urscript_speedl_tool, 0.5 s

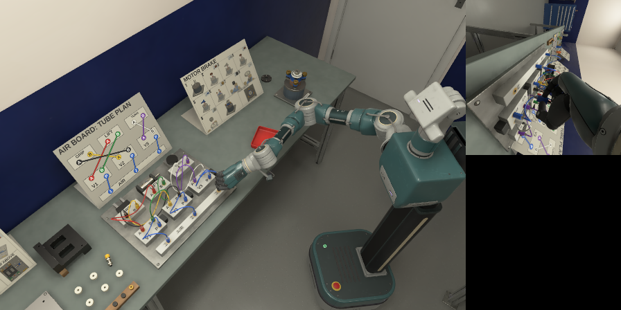R -59 1165 786, -73 57 38, -46 0 -89, 2, tips 18 34 107, 19 56 107, 6 45 63, -10 44 55, -22 42 50. Base. Camera 2100, 0 79 62, 100 0 0

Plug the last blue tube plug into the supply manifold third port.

speedl(in_tool([0.027, 0.000, 0.027, -0.01, 0.01, -0.01]), a=5)
rq_move(255)
set_thumb([0.000, -0.015, 0.011])
set_index([-0.003, 0.013, 0.011])
set_middle([0.000, 0.000, 0.000])
set_ring([0.000, 0.000, 0.000])
set_little([0.000, 0.000, 0.000])
set_base([0.000, 0.000, 0.000])
